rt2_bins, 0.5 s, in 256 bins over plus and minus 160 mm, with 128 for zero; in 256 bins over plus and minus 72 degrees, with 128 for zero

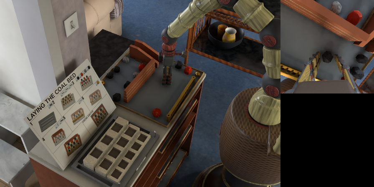R 530 -199 39, -1 0 -100, 27 -96 -1, 54. Base. Camera 297 1135 1369, 18 -65 -73, -96 -28 1

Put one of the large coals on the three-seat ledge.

0 128 128 128 128 128 128 232 128 128 128
